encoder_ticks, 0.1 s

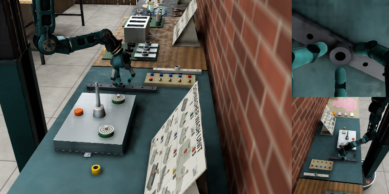R joints -25 -14 107 -26 -62 -137, 344 78 842, -1 0 -100, -98 20 1, 45, tips 0 -31 152, 26 15 152, -26 15 152. Torso joints 799. Base. Camera 335 -1260 1504, 9 87 -49, 99 -10 0
1761,1893,3261,1755,1342,488,45,0,-31,152,26,15,152,-26,15,152,799,0,0,2048

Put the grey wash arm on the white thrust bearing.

1761,1894,3244,1750,1357,497,50,0,-33,153,29,17,153,-29,17,153,799,0,0,2048
